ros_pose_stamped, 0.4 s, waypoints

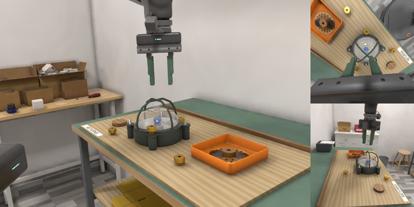R 567 135 175, 0 0 -100, -100 3 0, 36. Camera 615 -608 298, -9 97 -24, 100 8 -5
pose: {position: {x: 0.5671, y: 0.1353, z: 0.1746}, orientation: {x: -0.695, y: 0.719, z: -0.001, w: 0.002}}
gripper: {position: 0.0364}

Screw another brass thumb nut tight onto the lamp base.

pose: {position: {x: 0.5999, y: 0.2281, z: 0.1446}, orientation: {x: -0.925, y: 0.379, z: -0.001, w: 0.000}}
